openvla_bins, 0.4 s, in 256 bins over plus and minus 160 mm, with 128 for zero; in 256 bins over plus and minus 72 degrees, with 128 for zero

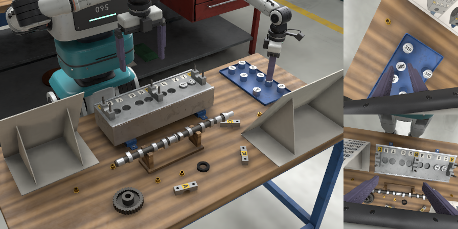R -94 -171 1339, 0 78 62, 84 -33 42, 128. L 400 -162 1710, -1 78 62, -29 60 -75, 40. Base. Camera 995, 0 -78 -62

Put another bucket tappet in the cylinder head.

128 128 128 128 128 128 255 128 133 131 128 128 128 80 128 128 128
